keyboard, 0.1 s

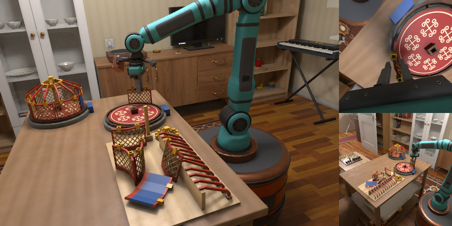R -165 387 1165, 0 100 0, -15 0 -99, 26. Base. Camera 489, -2 40 91, 100 6 0

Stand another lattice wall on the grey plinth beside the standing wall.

-
